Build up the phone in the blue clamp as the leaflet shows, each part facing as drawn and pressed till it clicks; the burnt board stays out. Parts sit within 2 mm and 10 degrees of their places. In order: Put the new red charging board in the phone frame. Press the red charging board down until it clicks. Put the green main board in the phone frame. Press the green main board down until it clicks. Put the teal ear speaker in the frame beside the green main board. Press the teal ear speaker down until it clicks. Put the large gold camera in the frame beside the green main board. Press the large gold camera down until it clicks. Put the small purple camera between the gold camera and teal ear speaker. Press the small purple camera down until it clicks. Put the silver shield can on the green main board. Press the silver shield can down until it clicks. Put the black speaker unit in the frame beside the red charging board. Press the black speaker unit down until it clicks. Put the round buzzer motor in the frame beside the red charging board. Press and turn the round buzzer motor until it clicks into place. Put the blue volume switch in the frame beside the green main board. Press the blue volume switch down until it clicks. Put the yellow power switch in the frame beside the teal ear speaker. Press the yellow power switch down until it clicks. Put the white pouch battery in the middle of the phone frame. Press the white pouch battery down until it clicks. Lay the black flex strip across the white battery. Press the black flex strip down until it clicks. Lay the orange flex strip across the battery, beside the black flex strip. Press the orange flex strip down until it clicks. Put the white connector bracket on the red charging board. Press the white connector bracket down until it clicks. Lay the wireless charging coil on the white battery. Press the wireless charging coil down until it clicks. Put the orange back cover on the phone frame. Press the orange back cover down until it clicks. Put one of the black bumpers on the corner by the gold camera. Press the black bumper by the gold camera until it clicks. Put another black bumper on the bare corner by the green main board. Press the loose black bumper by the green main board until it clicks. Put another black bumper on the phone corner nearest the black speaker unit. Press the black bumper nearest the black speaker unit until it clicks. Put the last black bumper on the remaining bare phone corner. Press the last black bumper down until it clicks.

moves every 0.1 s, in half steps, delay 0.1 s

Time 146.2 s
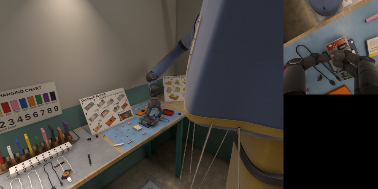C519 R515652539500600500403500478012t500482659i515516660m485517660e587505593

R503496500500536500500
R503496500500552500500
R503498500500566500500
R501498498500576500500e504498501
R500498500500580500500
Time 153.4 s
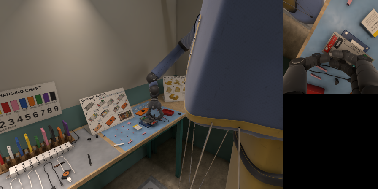C519 R516654538500600500404500528000t500487659i515512661m485506659e587506593

R501502498
R501500498
R500500497
hold
hold
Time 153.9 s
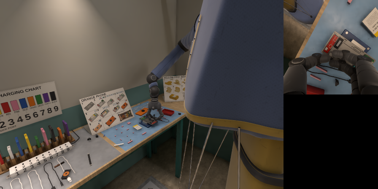C519 R515655538500600500404500528000t500487659i515512661m485506659e587507593

hold
hold
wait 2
Rt500501499i500497499
Rt500501500i500499500
Rt500498500i500502500m500502500
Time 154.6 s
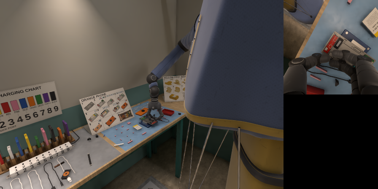C519 R515655538500600500404500528000t500487659i515512661m485506659e587507593

Rt500497500i500503500m500503500
Rt500495500i500505500m500506500
Rt500498500i500503500m500507501
Ri500501499
hold
